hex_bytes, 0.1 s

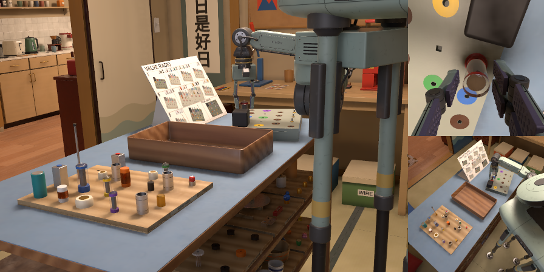R 138 325 1708, 0 100 0, -100 0 -2, 42. Base. Camera 439, -1 25 97, 100 4 0

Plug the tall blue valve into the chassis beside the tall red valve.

80E80B746800800800A65800800800
